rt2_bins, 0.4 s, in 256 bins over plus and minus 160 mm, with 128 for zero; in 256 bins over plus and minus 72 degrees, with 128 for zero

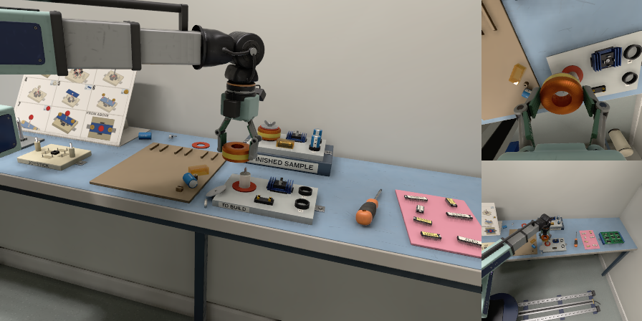R 536 439 101, 0 0 -100, 97 -22 0, 70. Base. Camera 734 -294 388, -23 90 -38, 96 27 6

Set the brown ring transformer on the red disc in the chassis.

0 139 124 114 128 127 126 95 128 128 128
